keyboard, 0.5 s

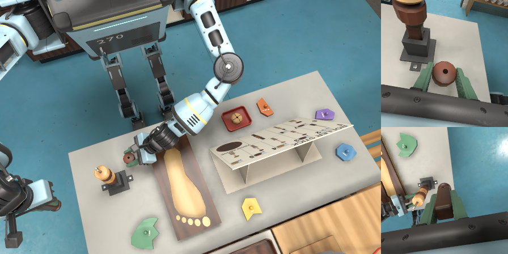R -372 712 67, 0 100 0, -91 0 -41, 25. L -239 1001 263, -74 64 -21, -26 1 96, 43. Base. Camera 1052, 0 93 37, 100 0 0

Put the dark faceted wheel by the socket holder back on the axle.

R> x10 L> r99 s23 q6 x18
